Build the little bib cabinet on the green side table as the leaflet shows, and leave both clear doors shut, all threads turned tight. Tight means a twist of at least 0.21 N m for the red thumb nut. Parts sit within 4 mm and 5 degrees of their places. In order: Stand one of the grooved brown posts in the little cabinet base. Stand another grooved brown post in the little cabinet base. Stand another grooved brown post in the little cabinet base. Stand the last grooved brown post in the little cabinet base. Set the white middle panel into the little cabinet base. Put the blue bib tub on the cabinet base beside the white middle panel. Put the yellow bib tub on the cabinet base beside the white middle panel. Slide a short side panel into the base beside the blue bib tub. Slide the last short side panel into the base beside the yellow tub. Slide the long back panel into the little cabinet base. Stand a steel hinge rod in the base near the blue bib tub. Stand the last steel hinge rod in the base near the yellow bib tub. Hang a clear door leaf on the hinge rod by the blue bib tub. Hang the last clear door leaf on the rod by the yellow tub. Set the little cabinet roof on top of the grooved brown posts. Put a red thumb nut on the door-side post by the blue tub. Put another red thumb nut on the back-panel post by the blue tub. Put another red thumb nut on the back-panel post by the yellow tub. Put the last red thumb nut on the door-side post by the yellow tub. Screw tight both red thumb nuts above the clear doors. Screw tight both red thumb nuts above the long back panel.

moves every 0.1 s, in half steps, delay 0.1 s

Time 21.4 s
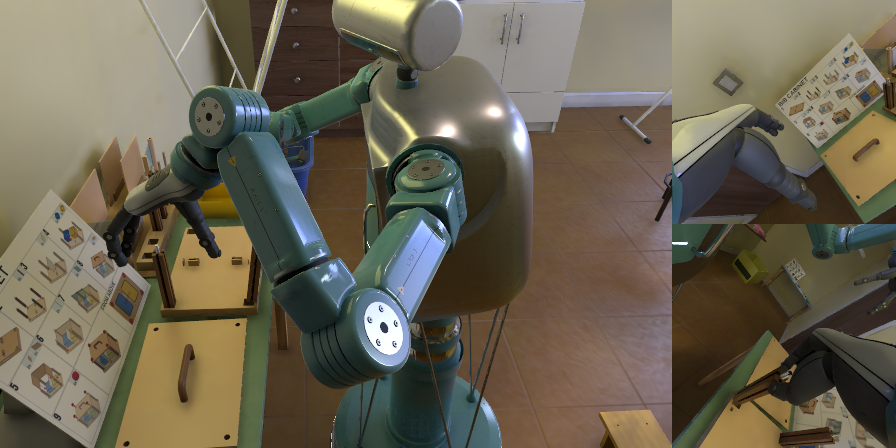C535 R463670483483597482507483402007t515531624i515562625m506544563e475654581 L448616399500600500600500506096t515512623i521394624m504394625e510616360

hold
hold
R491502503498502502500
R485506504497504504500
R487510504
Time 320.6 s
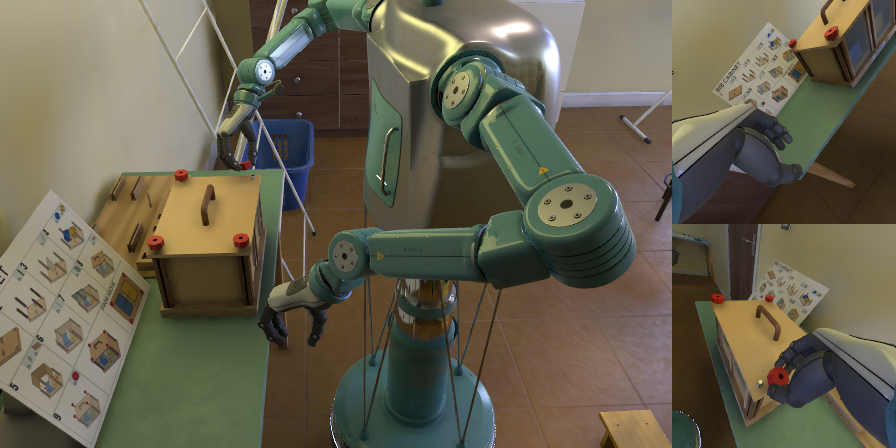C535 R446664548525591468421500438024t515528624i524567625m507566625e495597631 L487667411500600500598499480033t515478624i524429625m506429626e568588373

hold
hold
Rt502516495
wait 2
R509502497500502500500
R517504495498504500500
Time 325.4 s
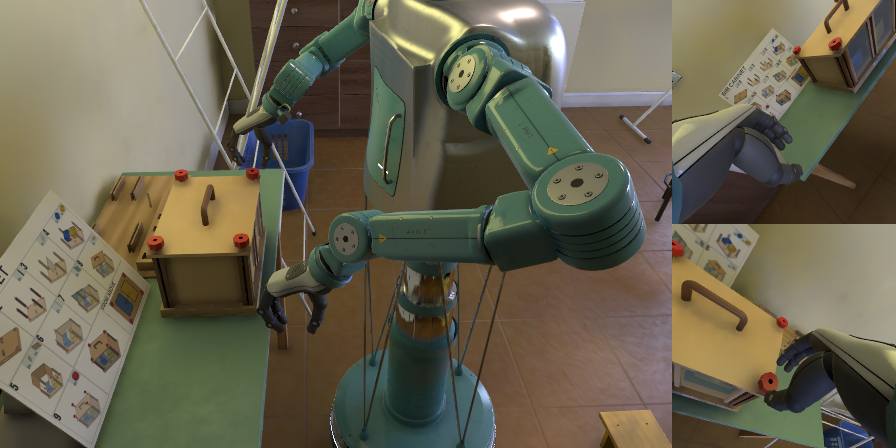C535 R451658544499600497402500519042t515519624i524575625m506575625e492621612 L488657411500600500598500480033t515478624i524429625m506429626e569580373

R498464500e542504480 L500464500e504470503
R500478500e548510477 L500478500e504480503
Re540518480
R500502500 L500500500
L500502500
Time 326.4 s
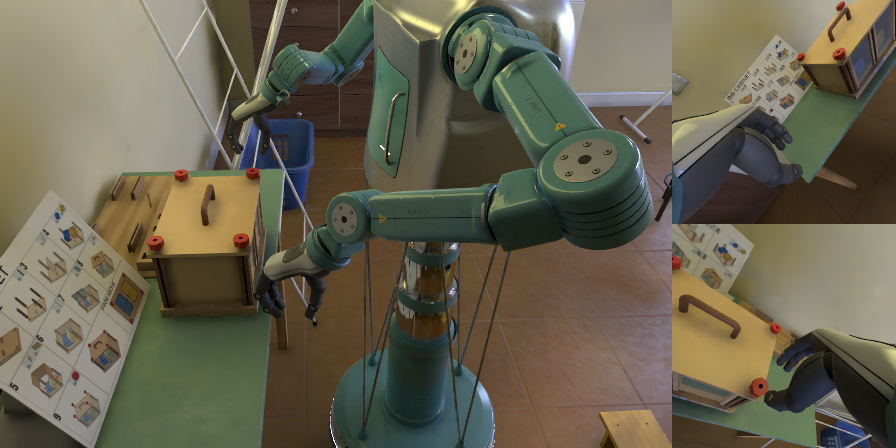C535 R451653545499600497402499520042t515519624i524575625m507575625e502624607 L486652412500600500598500479033t515478624i524429625m506429626e568576373

B530498452
B532498451
B526499460
R504498501 B515500476
hold
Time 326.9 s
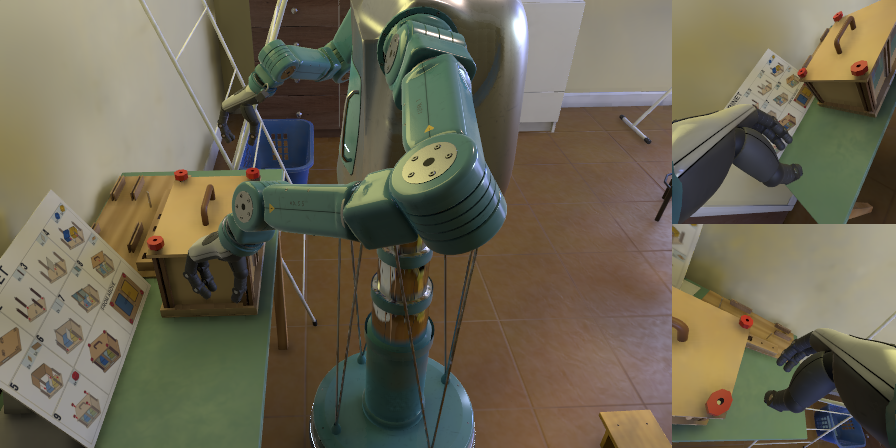C535 R442653559499600497407500536042t515519624i524575625m507575625e503624613 L456653422501600500593499463033t515478624i524429625m506429626e533576371

hold
hold
hold
hold
hold
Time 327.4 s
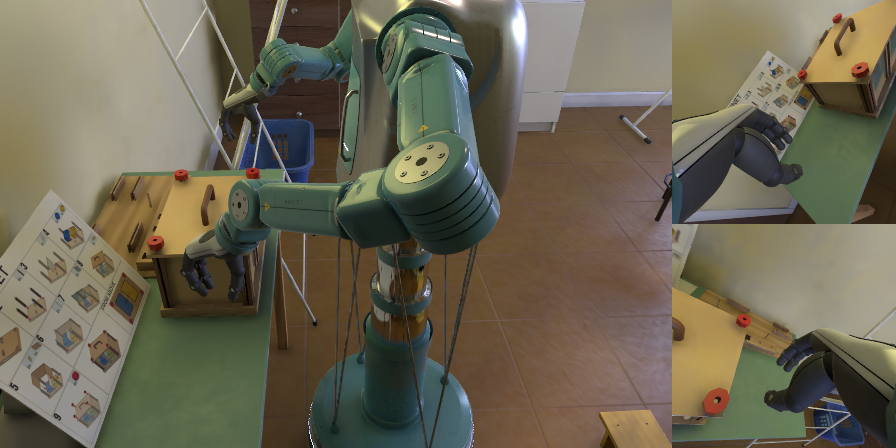C535 R443653560498600497407499536042t515519624i524575625m507575625e504624613 L456652422500600500593499463033t515478624i524429625m506429626e530576371

hold
R500502498500496500500 L500502510500502500500t500504500i500496500m500496500
R503504496500490500500 L498504526500504500500
R505506491500480500500 L498508550500506500500
R506506487500472500500 L497512572500510500500
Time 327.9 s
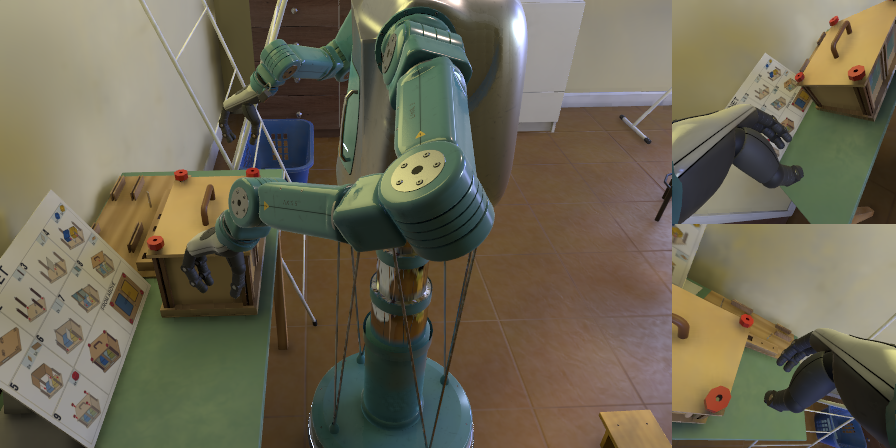C535 R444653559498600497405499531042t515519624i524575625m507575625e504623614 L456653426501600500592499461040t515481624i524426625m506426626e529578371

R508508485502468500500 L496516588500512500500
R509510483502466500500 L497516597500514500500
R509510483500464500500 L497516599500514500500
R509510483500462500500 L496516601500514500500
R509510483500464500500 L498518601500514500500
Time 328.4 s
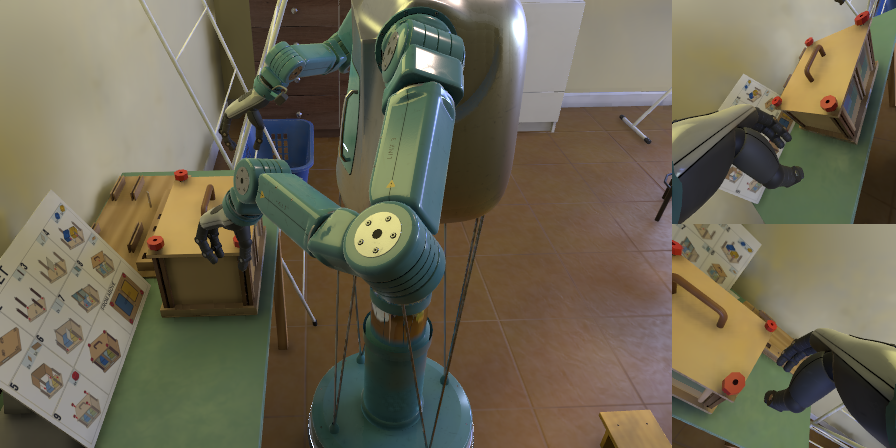C535 R446656554499600498400499497042t515519624i524575625m507575625e506618620 L455658453501600499586499450041t515481624i524425625m506425626e518605382

R507510483500464500500 L497516599502514502500
R507510483500464500500 L496516592502512500500
R509510483500464500500 L497514583500512500500
R509510483500464500500 L499510561500508500500
R509510483502464500500 L498506536500506500500
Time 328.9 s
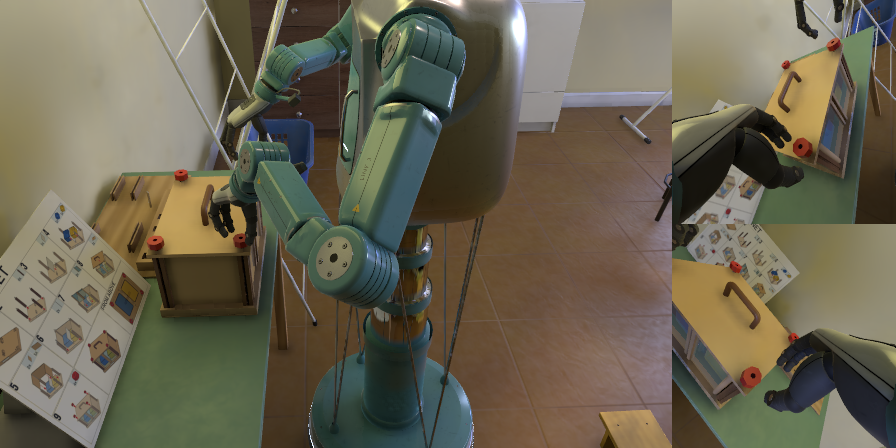C535 R448659550500600499407499464042t515519624i524575625m507575625e506614624 L454661475500600500581500441041t515481624i524425625m506425626e508620397

R507510481502464500500 L500504514
R507510483500464500500
R508510485500466500500
R508508485500468500500
R506506489500476498500
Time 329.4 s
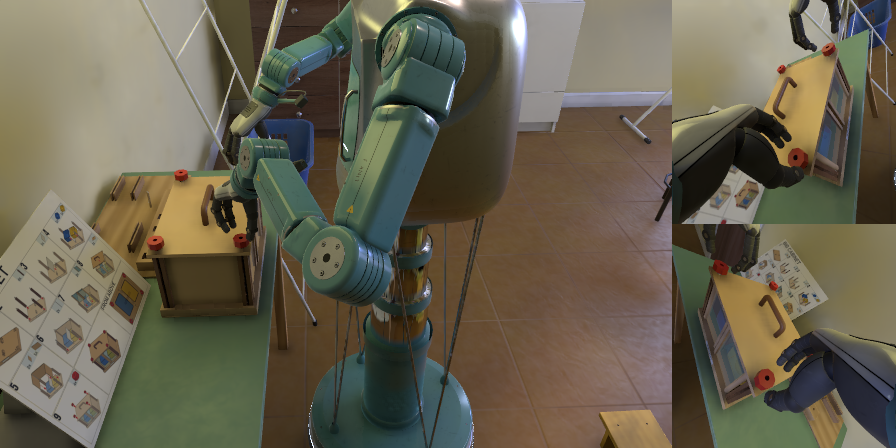C535 R450661546499600500421499439042t515519624i524575625m507575625e504611625 L454662477500600500580499440041t515481624i524425625m506425626e507621398

R503504492500486498500
R501502496500494500500
R500500500
hold
R500500500
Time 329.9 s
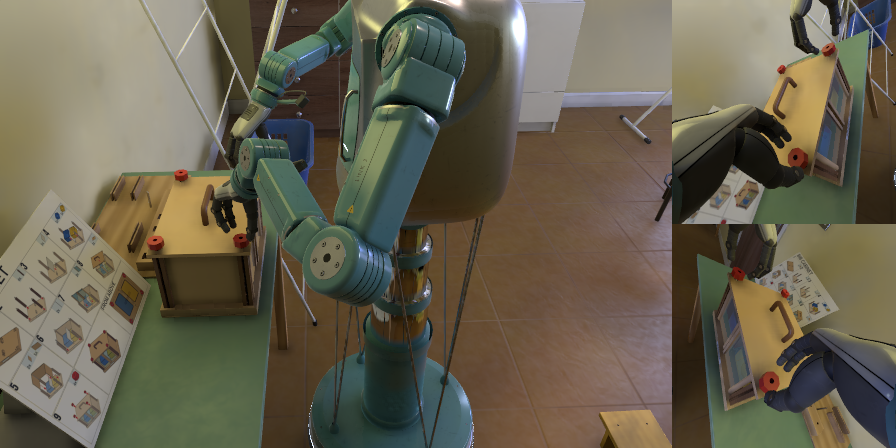C535 R451662544500600500427500432042t515519624i524575625m507575625e503610625 L454662477500600500580499440041t515481624i524425625m506425626e507621398

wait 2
R500514500 L500514500
R500528498 L500528498
R502528498 L500528498
R502520498500494500500 L500520498500504502500e501496494
R502512500500462500500 L500510500500532500500
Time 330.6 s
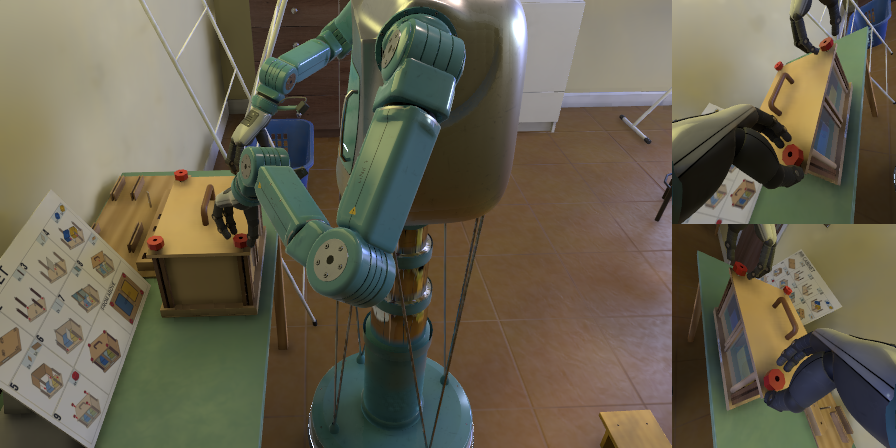C535 R451667544500600500427500431042t515519624i524575625m507575625e504612624 L454667477500600500580499439041t515481624i524425625m506425626e509622398

R500504500500426500500 L500502500500562500500
R498498500500408500500e432438508 L498498500502578500500
R496498499500402500500e420438494 L498500500502582500500
R495498503500400500500 L498500498500586498500
R498498502500398498500 L498498500500588498500
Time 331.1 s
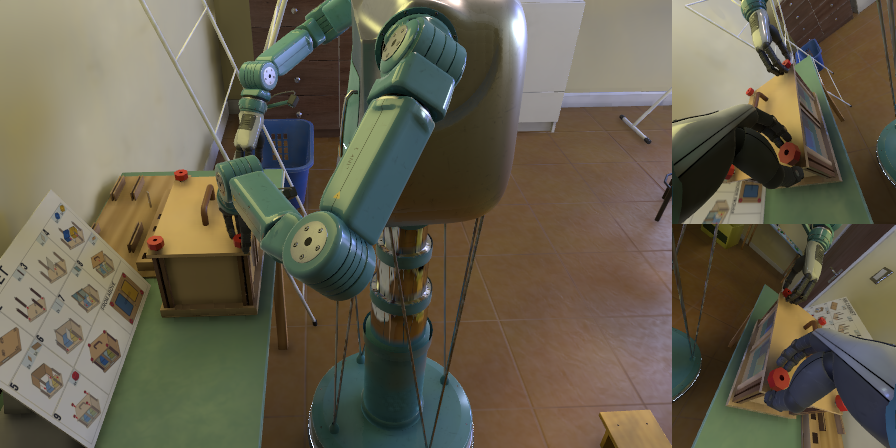C535 R451668544499600501490501401042t515519624i524575625m507575625e488600624 L455668477500600499531499405041t515481624i524425625m506425626e497610394

R502498498498396498500 L500498502502588498500
R500498498498396500500 L500498502502588500500
R500500498500396500500e436504433 L500498500502564500500
R500500500502396500500 L500498502500528500500
R500498500502396500500 L502500500
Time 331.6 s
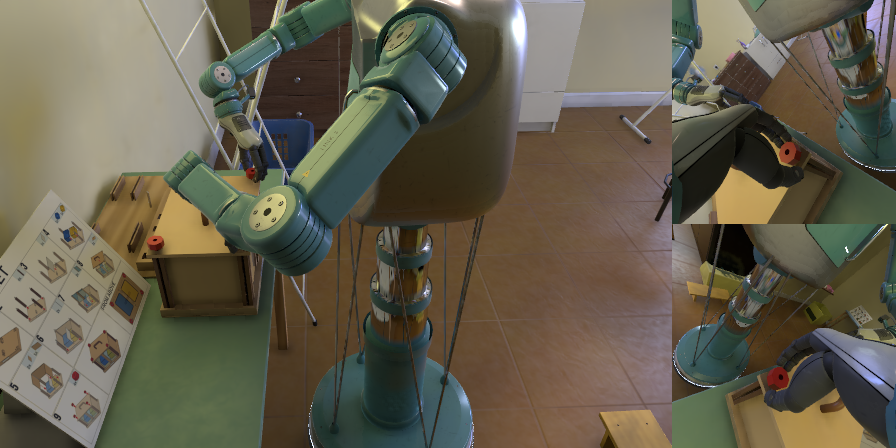C535 R451668544500600499568500426042t515519624i524575625m507575625e476602612 L454667477500600500466500406041t515481624i524425625m506425626e487608401

R500500500502396500500e445488425
R500500500502396500500 L500500500500500500500
R498500500502396502500
R500500500500396502500e467482442 L500500500
R500500500500398500500e467466450
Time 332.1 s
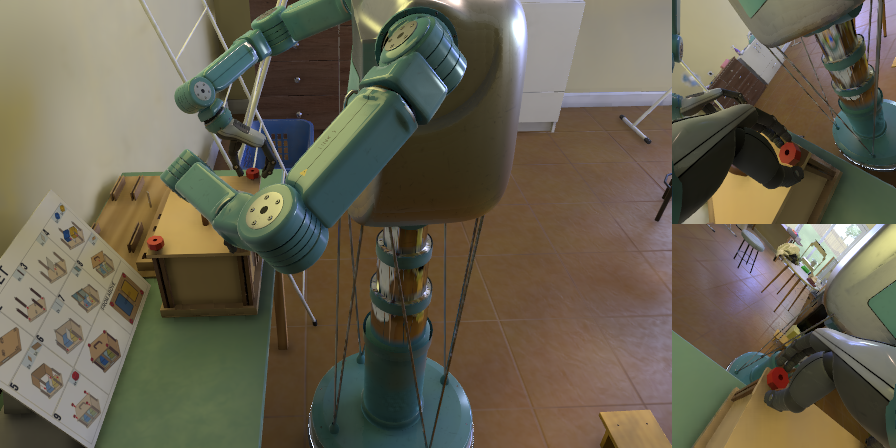C535 R451667544500600500598500522042t515519624i524575625m507575625e461599591 L454667477500600500464500407041t515481624i524425625m506425626e487608402

R500500500502426500500
R500500500502468500500
R500500500500494500500
hold
hold
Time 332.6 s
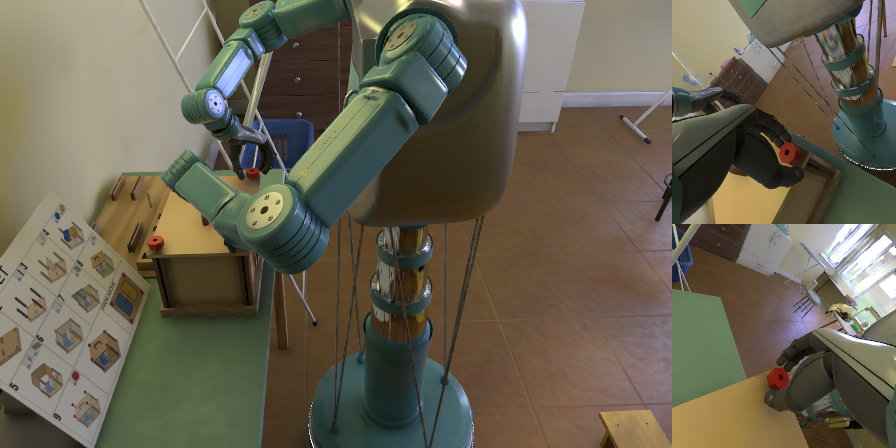C535 R451667544500600500580500561042t515519624i524575625m507575625e458596586 L454667477500600500464500407041t515481624i524425625m506425626e487608402

hold
hold
R502500500
hold
hold
R500500500500502500500t500501500i500499500m500499500 L500500500500504500500t500498500i500501500m500502500
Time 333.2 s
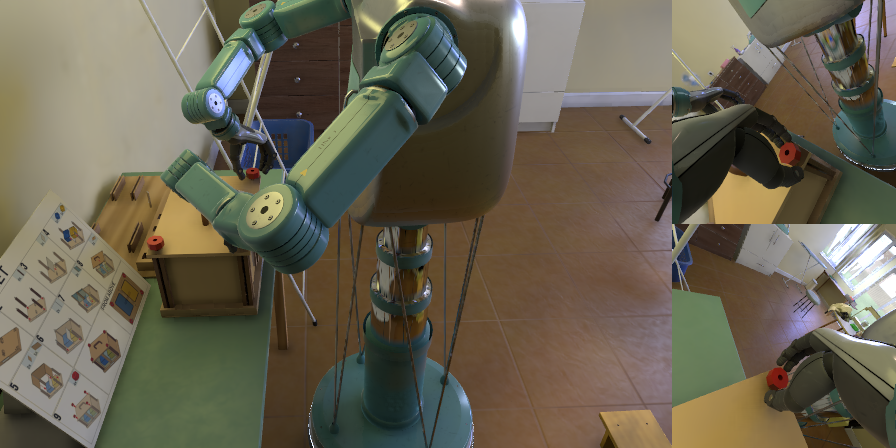C535 R451667544500600500580500560042t515519624i524575625m507575625e458596586 L454667477500600500464500407041t515481624i524425625m506425626e487608402

R500500500500506500500t500506500i500494500m500493500 L500500500500506500500t500495500i500507500m500506500
Rt500504500i500495500m500495500 Li500510500
Rt500505500i500498500m500498500 Lt500496500i500505500m500506500
Rt500501500i500499500m500498500 Lt500496500i500504500m500505500
R500500500500506500500t500503500i500495500m500495500 L500500500500506500500i499500500
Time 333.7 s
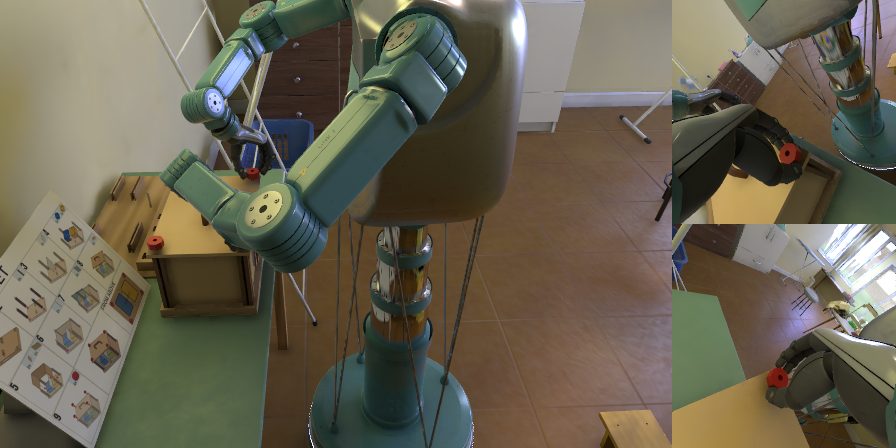C535 R451667544500600500581500558032t515524624i524571625m507571625e459596586 L454667477500600500461500408029t515476624i524432626m506432626e486608402

R500502500500542500500t500504500i500495500 L500502500500542500500t500497501
R500502500500580500500i500496500 L500502500500580500500t500498500i500502500m500502499
R500502502500600500500t500501500i500499500e522508552 L500500502500600500500t500494498i500505499m500505498
R500500502498604500500t501505499i500497499m499498499 L500498502500604500500t500489497i500507498m500507497
R500500500498604500500t503510497i499495498m499496498 L500498500498604500500
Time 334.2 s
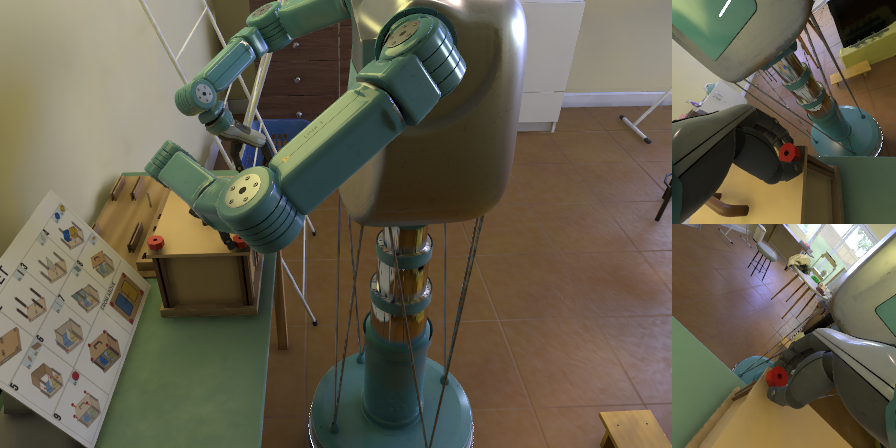C535 R451667544499600500600501504026t514525624i524567626m507566625e461598593 L454668477500600500417500444025t516474624i524434625m506434625e478608412

R500500500500602500500t503513497i499494498m499495498 L500498500498604500500t500487497i499507499m500507498
R500500502500602500500t503511497e547498574 L500498502500604500500i499506499e461476569
R502498500498604500500t503511498i499493499m500495499 L500498502500604500500e458452560
R502498500498604500500 L500498500500604500500t499490498i499505499m500506498e461448555
R502500500498602500500 L500498500500596500500t499493498i499504499m500505498
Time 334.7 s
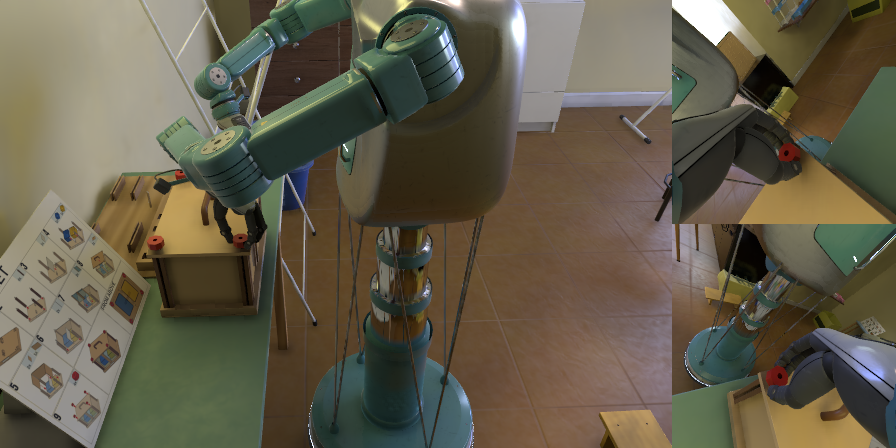C535 R451667544500600501554500416023t515527624i524566625m506564625e476598615 L454668477500600500410500544024t516474624i524435626m506435626e465598433

R500500500500600502500 L500498500500560500500i499503499m500504498
R500500500500594502500t502510498i499494499m500496499 L500498500500522500500t499495499i500502499m500503499
R502500498498564500500t501504499i500498499m500499499 L500498500500506500500t500497500i500501500m500501500
R502498498498530500500t500499500i500501500m500501500 L500498500500506500500t500499500i500500501m500499500
R500500498498510500500t500499500m500501500 Lt500501500i500499500m500499500
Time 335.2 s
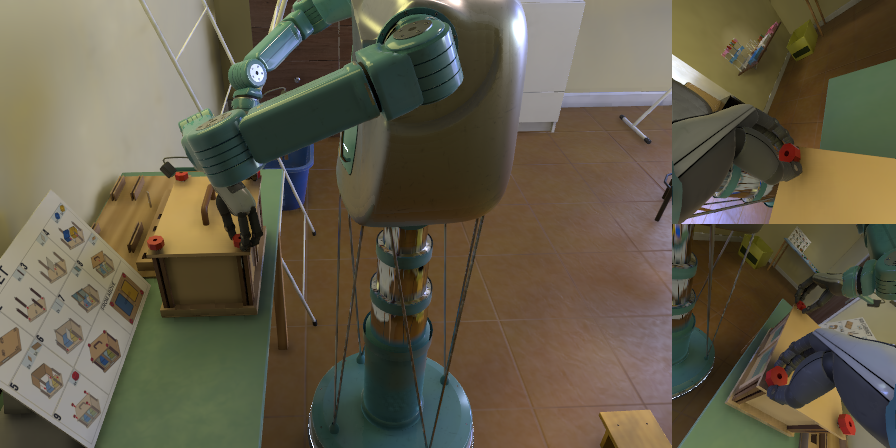C535 R451667544500600500491500400025t515526624i524567625m506565625e487596625 L454667477500600500427500568026t516475625i524434626m506434626e463597436

R500500498500500502500t500498500i500502500m500502500 L500500500500498500500t500502500i500498500m500498500
R502500500500470500500t500498500i500502500m500502500 L500500500500468500500t500502500m500498500
R502500500500432500500t501496500i500505500m500505500 L500502500500432500500t500504500i500495500m500495500e508508475
R498500500500410500500t501494500i500506500m500508500 L500502498500412500500t499506500i500492500m500493500
R498500498500404500500 L500500498500404500500t499504500
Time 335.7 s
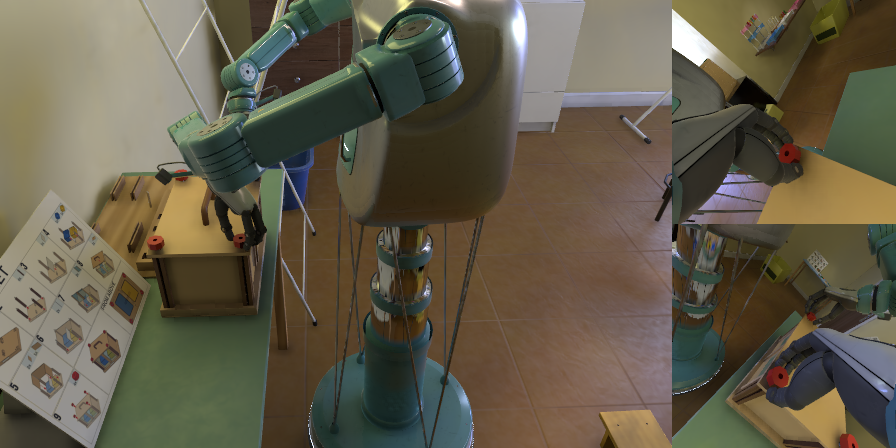C535 R451668544500600500529500404035t515521624i524572626m506571625e481597620 L454667477500600500406500534036t516479625i524429626m507429626e465598432

R500498498500402500500t500497500e441506438 L500500500500402500500
R500498500500402500500t500499500 L500500500500402500500
R500500500502402500500 L500500500500404500500e533508428
R500502500502402500500 L500500498500404500500i500500499m500500499
R500500500502402502500 L500500498500402500500
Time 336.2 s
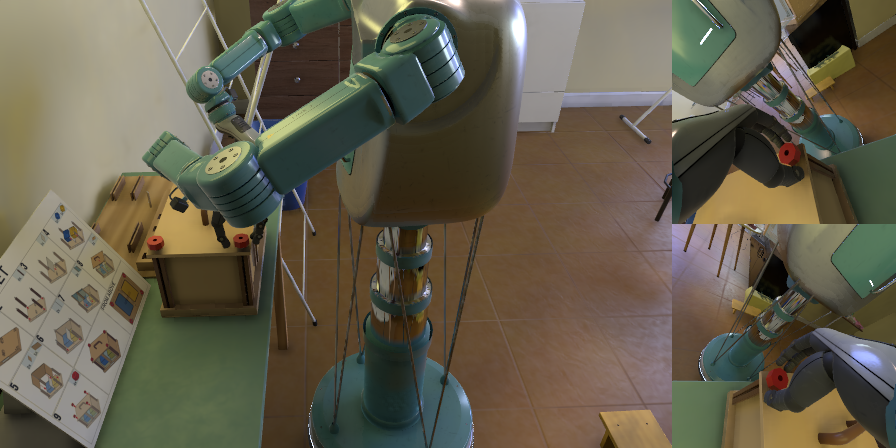C535 R451667544500600500593500463041t515519624i524574626m506575625e467599603 L454667477500600499415500448041t515481625i524425626m507425626e473602414

R500500500500402502500e462490433 L500500500502402500500
R500500500500402500500 L500500500500404502500
R500500500502402500500t500502500i500498500m500499500 L502500500500404500500t500498500m500501500
R500502500502402500500t500503500 L502500500500402500500t500497499e552494441
R498500498500404500500t500501500i500499500m501500500e475470456 L500500500502404500500t500493499i500502500m500503500
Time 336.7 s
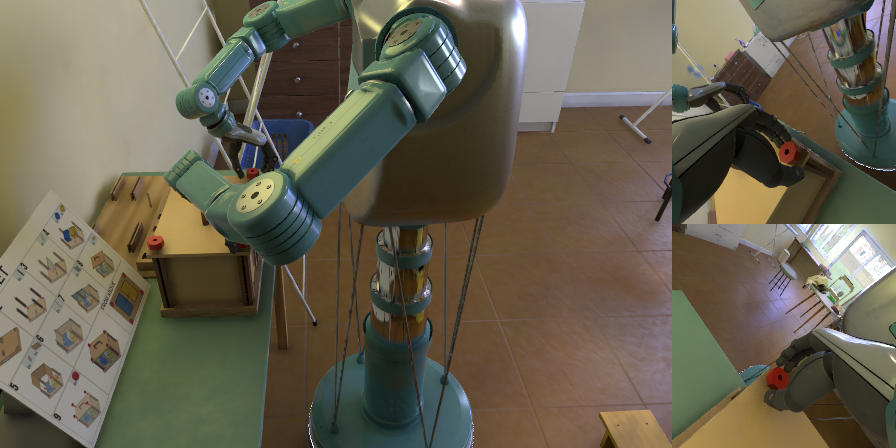C535 R451667544500600500586500551039t515520624i524573626m506574625e459596587 L454668477500600499488499401039t515480624i524425625m507426625e487602397

R500500500500432500500t500502500i500498500m500499500 L502498502502432500500t500499500m500501500e541508472
R500500500500470500500t500507499i499496499m500497499 L502498502502468500500t500498500i500501500m500501500
R502502500500494500500t500501500i499500500m500499500 Lt500502500i500501500
R500500500i500501500 Lt500501500
Rm500500501
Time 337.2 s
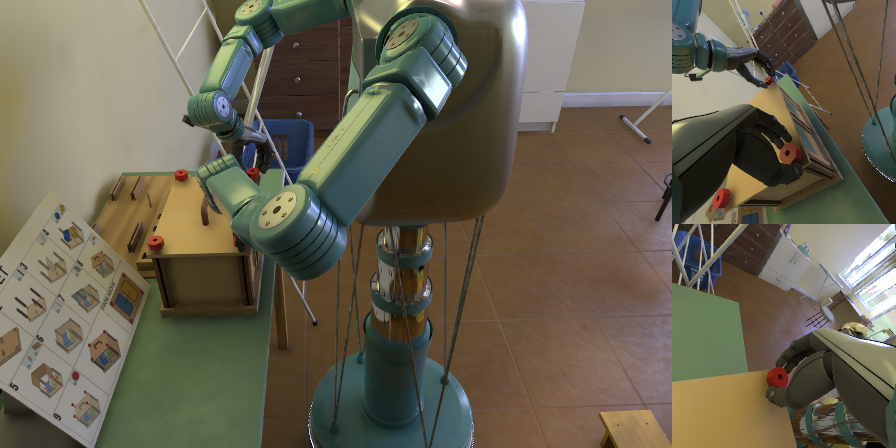C535 R451667544500600500567500575034t515523624i523572625m506573625e457593584 L454667477500600500519500402036t515478624i524427625m506428625e492603393

hold
Rt500499500
L500502498
hold
hold
hold
